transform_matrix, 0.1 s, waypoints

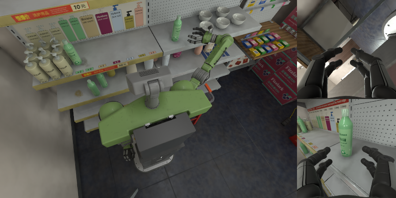R 551 -532 1137, 75 64 -17, 65 -76 0, 80, tips 18 -48 146, 18 48 146, -18 48 147, -18 -48 146. L -67 234 452, -97 14 -19, 4 -71 -71, 20, tips 18 18 146, 18 -18 147, -18 -18 147, -18 18 147. Base. Camera -239 112 1863, 45 -16 -88, -34 -94 0
right matrix: 0.131 0.646 0.752 0.551 0.114 -0.763 0.636 -0.532 0.985 0.002 -0.174 1.137; gripper: 0.080; thumb: 0.018 -0.048 0.146; index: 0.018 0.048 0.146; middle: -0.018 0.048 0.147; ring: -0.018 -0.048 0.146
left matrix: 0.232 0.036 -0.972 -0.067 0.695 -0.706 0.140 0.234 -0.681 -0.708 -0.189 0.452; gripper: 0.020; thumb: 0.018 0.018 0.146; index: 0.018 -0.018 0.147; middle: -0.018 -0.018 0.147; ring: -0.018 0.018 0.147
base: 0.000 0.000 0.000

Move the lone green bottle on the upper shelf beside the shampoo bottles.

right matrix: 0.135 0.643 0.754 0.552 0.115 -0.766 0.632 -0.532 0.984 0.002 -0.177 1.136; thumb: 0.018 -0.049 0.146
left matrix: 0.236 0.038 -0.971 -0.067 0.694 -0.706 0.141 0.235 -0.681 -0.707 -0.193 0.452; gripper: 0.019; index: 0.018 -0.017 0.146; middle: -0.018 -0.017 0.146; ring: -0.018 0.018 0.146
base: 0.001 0.000 0.000
